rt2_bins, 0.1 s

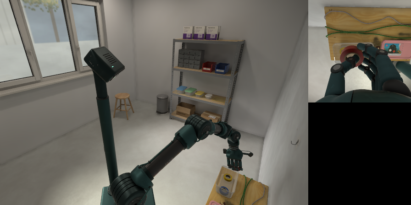R 742 229 235, 19 -20 -96, -68 -73 1, 5, tips 0 -9 143, 35 2 145, 12 14 146, -12 14 147, -35 2 145. Camera 50 -493 1095, 15 90 -41, 99 -17 0

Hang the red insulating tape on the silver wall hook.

0 129 122 147 118 120 128 255 128 128 128 128 128 128 128 128 128 128 128 128 128 128 128
